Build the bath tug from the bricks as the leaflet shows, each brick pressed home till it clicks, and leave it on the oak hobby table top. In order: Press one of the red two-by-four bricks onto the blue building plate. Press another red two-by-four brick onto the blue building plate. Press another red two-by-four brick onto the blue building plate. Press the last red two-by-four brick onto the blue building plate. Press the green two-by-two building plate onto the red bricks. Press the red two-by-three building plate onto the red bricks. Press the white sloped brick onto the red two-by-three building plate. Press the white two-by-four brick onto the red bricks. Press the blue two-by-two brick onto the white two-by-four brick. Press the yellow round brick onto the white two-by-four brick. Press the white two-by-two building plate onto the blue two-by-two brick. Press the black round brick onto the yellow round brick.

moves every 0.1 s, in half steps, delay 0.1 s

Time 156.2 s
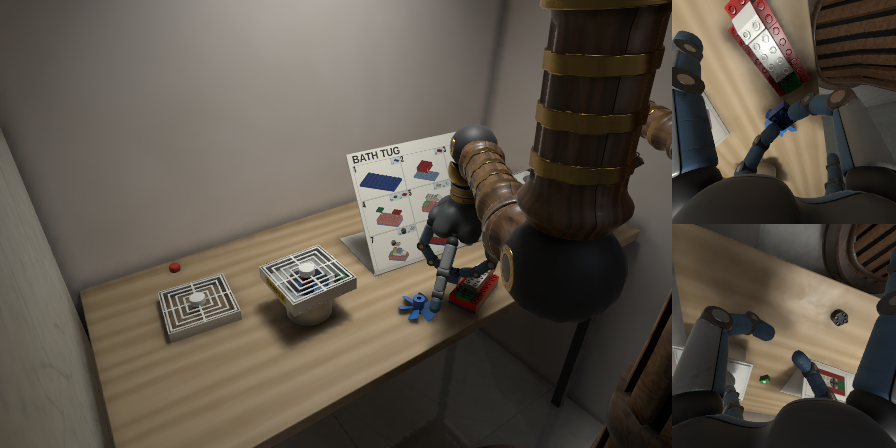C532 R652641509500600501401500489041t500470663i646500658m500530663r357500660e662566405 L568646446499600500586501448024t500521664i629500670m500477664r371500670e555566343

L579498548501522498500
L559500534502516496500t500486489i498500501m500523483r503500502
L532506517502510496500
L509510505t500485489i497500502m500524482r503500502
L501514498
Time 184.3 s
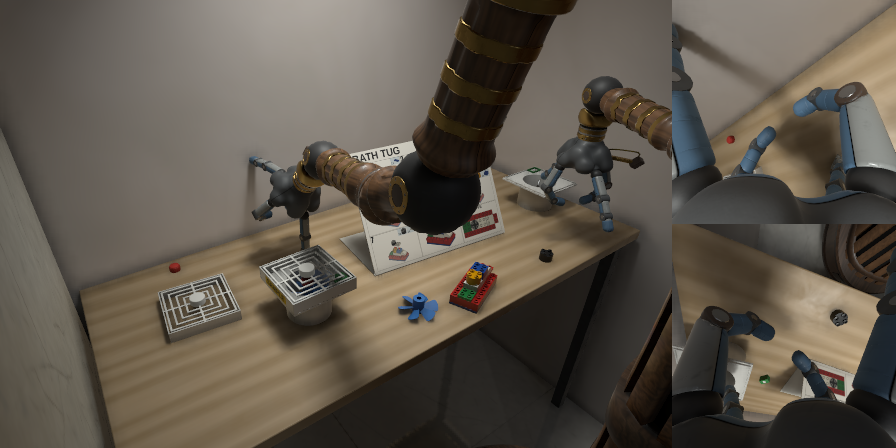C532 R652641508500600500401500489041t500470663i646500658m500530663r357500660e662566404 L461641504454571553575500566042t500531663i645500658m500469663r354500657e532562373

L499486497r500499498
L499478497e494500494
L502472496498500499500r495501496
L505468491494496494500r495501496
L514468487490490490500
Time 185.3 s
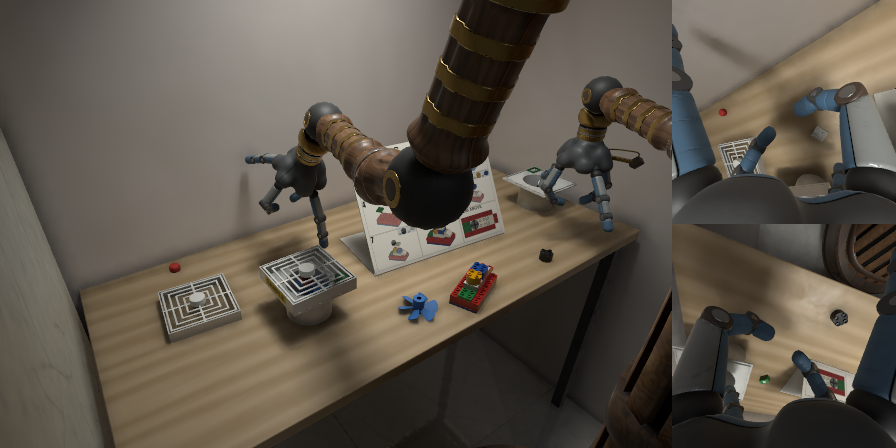C532 R652641508500600500401500489041t500470663i646500658m500530663r357500660e662566404 L468633495464588529562499579042t500531663i646500658m500469663r355500657e529561377

L527500467476476469500
L527508467479476468500r500500501
L527524467481478467500
L525546466481478467500
L522558471485480469500r499500499
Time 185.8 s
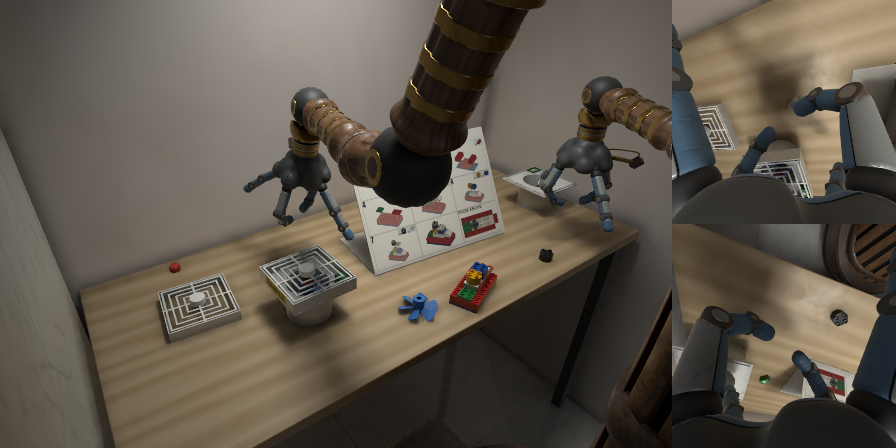C532 R652641508500600501401500489041t500470663i646500658m500530663r357500660e662566404 L476639486488599506543500590042t500531663i646500658m500469663r356500659e524557385

L517562477490484476500r498500498
L510556482494490485500
L505538491
L502518496
L502506496
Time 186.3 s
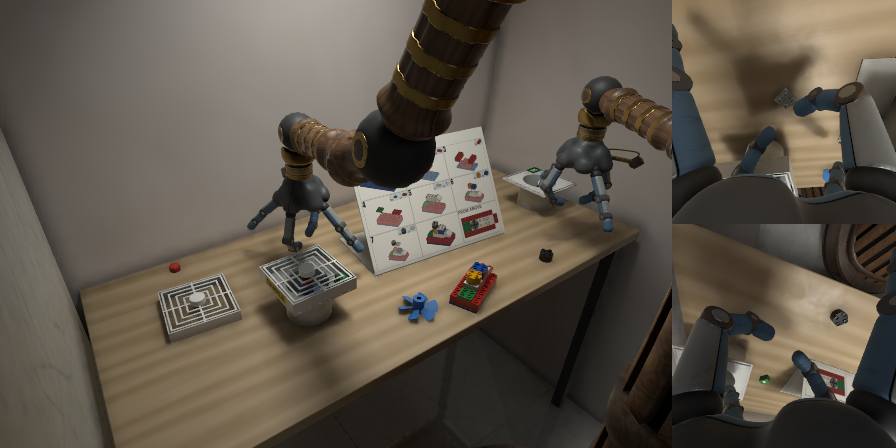C532 R652641508500600500401500489041t500470663i646500658m500530663r357500660e662565404 L479652482499600500536500593042t500531663i646500658m500469663r356500659e521554390

hold
hold
hold
hold
L501506498501498498500
L501514498
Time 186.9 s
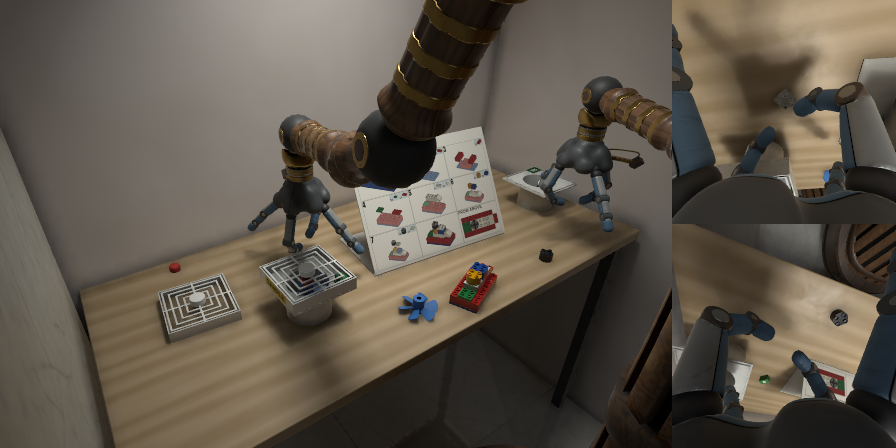C532 R652641508500600500401500489041t500470663i646500658m500530663r357500660e662565404 L480653482500600500535500594042t500531663i646500658m500469663r356500659e521554390

L503532499500496500500
L503548499500494500500
L501554498
L501552498500498500500t500496500m500503500r498500498
L501536498t500491500m500509500
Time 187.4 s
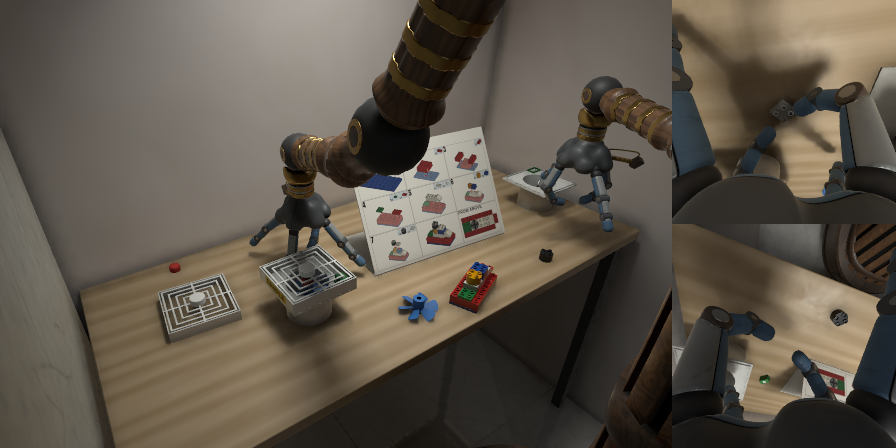C532 R652641508500600501401500489041t500470663i646500658m500530663r357500660e662566404 L480665483500600499532500595040t500530663i646500658m500470663r356500660e519551397

L500518496t500487500m500512500
L500506496t500492500
Lt500498497i498500502m500505496r498500498
Li496500504r500500499
Li495500504
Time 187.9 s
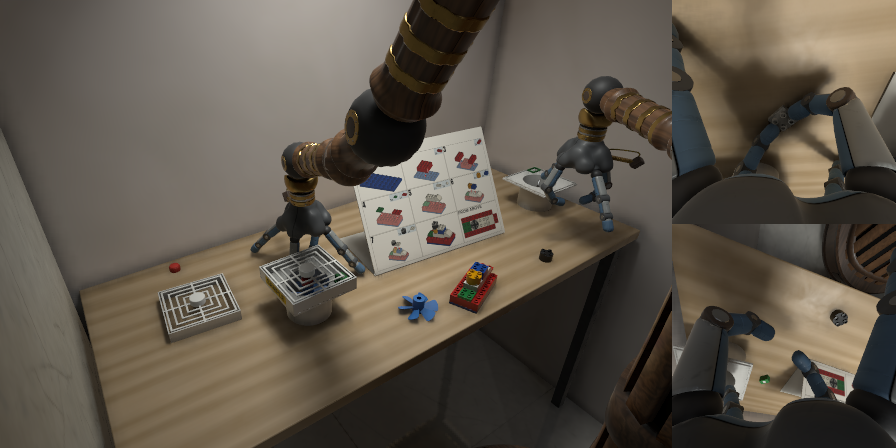C532 R652641508500600501401500489041t500470663i646500658m500530663r357500660e662565404 L480668482500600500532500595025t500522663i644500659m500477662r358500661e519550398

Lm500503498r499500499
hold
L501496498i498500501r497500497
L501488498
L499474497
L499442497t500497499i499500501m500504498r496500497
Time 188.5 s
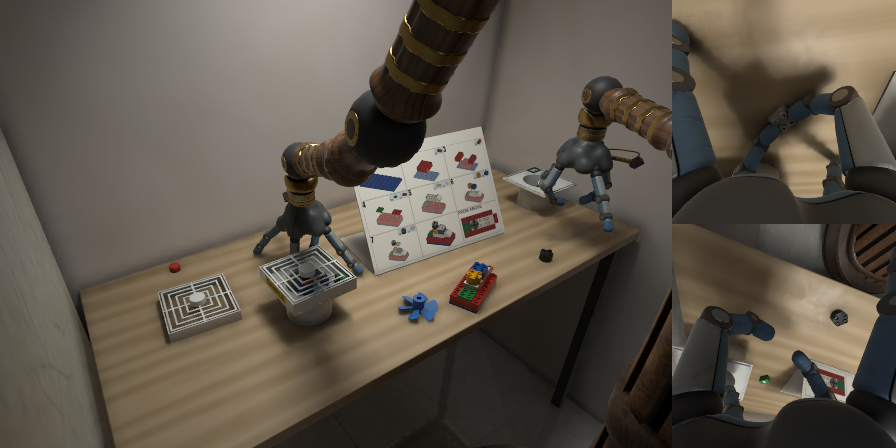C532 R652641508500600500401500489041t500470663i646500658m500530663r357500660e662566404 L480666482500600500532500595025t500522662i638500663m500477662r363500665e519551396

L500410496500502500500t500496498i499500502m500505497
L501392494500508500500i498500502m500506497r496500497e506516464
L502388492500512500500t500495497i497500502m500507496r499500499e501512473
L505388491498516499500i499500500m500508495e501508482
L507390490498520499500t500494496i498500501m500509494r501500501
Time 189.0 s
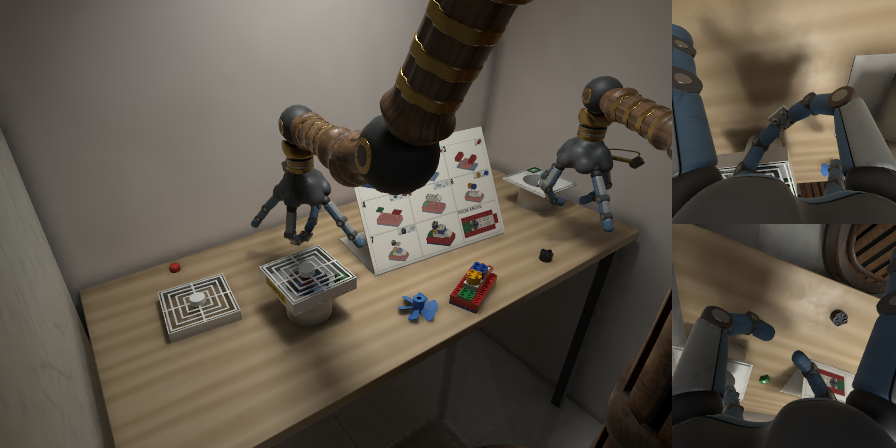C532 R652641508500600500401500489041t500470663i646500658m500530663r357500660e662565404 L480640481500600501538499592025t500522662i636500666m500477662r360500663e523557385

L512392491498528499500t500493496i498500502m500510494r502500502
L517396489498538499500i497500502m500511493
L532402492498546499500
L546410500498552499500t500492495i497500502m500513492
L561424513499554502500t500491494
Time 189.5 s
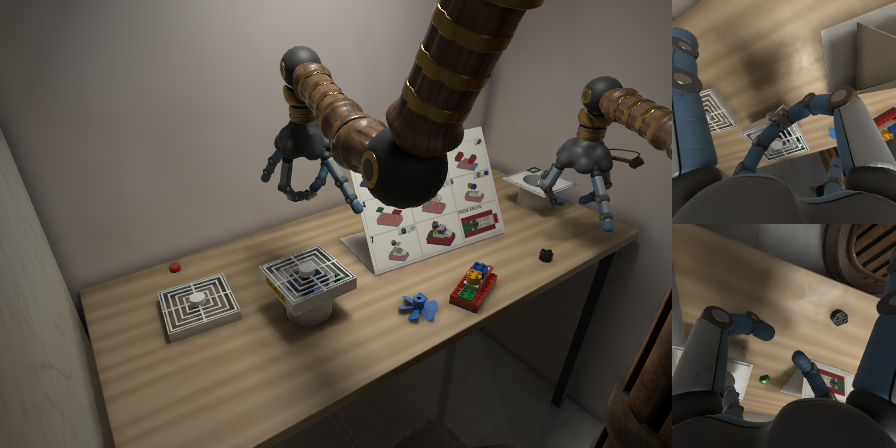C532 R652641508500600500401500489041t500470663i646500658m500530663r357500660e662566404 L488610480500600502571499571025t500522663i632500668m500477662r362500665e524558382

L574436522499556502500t500490493i498500501m500514491
L586448531500554500500i498500501m500515490r501500501
L593458535503552499500t500489492i498500501m500516489
L599466536503552499500i498500501m500517489r502500501e501492523
L598470533504550500500t500488492m500518488e500490525
